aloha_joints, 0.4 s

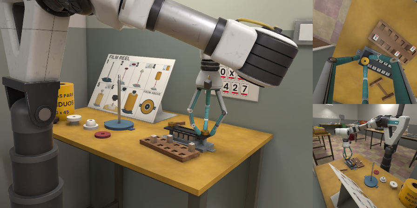R joints 53 55 -57 105 -110 95 132, 470 -242 862, 0 0 -100, 0 100 0, 32, tips 0 -24 199, 20 10 199, -17 12 199. Torso joints 379. Base. Camera -329 -737 1162, 73 65 -23, 67 -74 3
[0.927, 0.967, -0.991, 1.827, -1.924, 1.660, 2.307, 0.18, 0.000, -0.024, 0.199, 0.020, 0.010, 0.199, -0.017, 0.012, 0.199, 0.379, 0.000, 0.000, 0.000]

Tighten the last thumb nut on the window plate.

[0.984, 0.986, -1.066, 1.830, -1.892, 1.629, 1.722, 0.21, 0.000, -0.025, 0.199, 0.022, 0.012, 0.199, -0.021, 0.012, 0.199, 0.378, 0.000, 0.000, 0.000]
